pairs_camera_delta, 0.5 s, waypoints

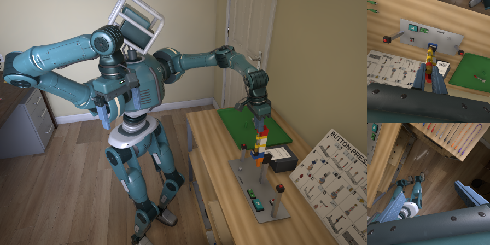R -174 -23 709, 4 83 56, -57 48 -67, 110. L 299 19 983, 21 81 55, -19 -52 83, 14. Base. Camera 916, -4 -83 -56

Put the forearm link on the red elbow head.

R: position x=+0 y=+0 z=+0 | L: position x=-1 y=-5 z=-3 rotation rx=+0.2 ry=+0.3 rz=-0.1 grip=+11 | base forward=+0 left=+0 turn_left=+0.0
